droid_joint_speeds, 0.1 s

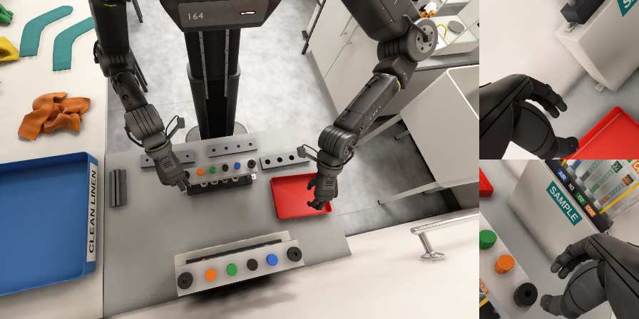R joints -14 19 -10 127 15 -71 4, 389 -173 208, 0 1 -100, 96 29 1, 29, tips 13 18 104, 20 60 105, 6 60 105, -9 34 52, -18 33 47. L joints 48 52 -81 103 26 -49 60, 511 204 193, 0 0 -100, -99 17 0, 34, tips 13 -16 104, 20 -63 106, 6 -63 105, -9 -34 55, -18 -33 50. Torso joints 928. Base. Camera 591 -86 829, -34 14 -93, 20 98 8

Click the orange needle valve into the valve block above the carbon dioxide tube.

[0.06, 0.26, 0.39, -0.36, 0.45, 0.21, -0.11, 0.64, 0.000, 0.000, 0.000, 0.000, 0.000, 0.000, 0.000, 0.000, 0.000, 0.000, 0.000, 0.000, 0.000, 0.000, 0.000, 0.00, 0.00, 0.00, 0.00, 0.00, 0.00, 0.00, 0.58, 0.000, 0.000, 0.000, 0.000, 0.000, 0.000, 0.000, 0.000, 0.000, 0.000, 0.000, 0.000, 0.000, 0.000, 0.000, 0.000, 0.000, 0.000, 0.00]
